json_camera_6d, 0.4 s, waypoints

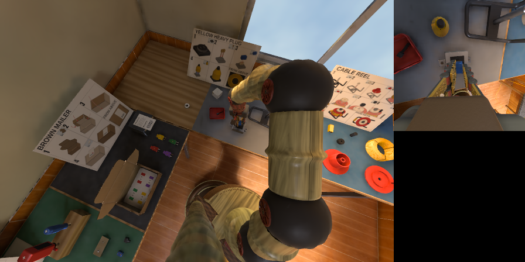R 258 -50 942, 28 38 88, 89 23 -39, 17. Base. Camera 1720, 0 -36 -93
{"arm": {"position": [0.258, -0.050, 0.942], "rotation": [0.350, -0.894, 0.278, 0.893, 0.228, -0.388], "gripper": 0.017}, "base": [0.000, 0.000, 0.000]}

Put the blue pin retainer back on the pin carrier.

{"arm": {"position": [0.261, -0.054, 0.946], "rotation": [0.351, -0.894, 0.280, 0.893, 0.229, -0.388], "gripper": 0.000}, "base": [0.000, 0.000, 0.000]}
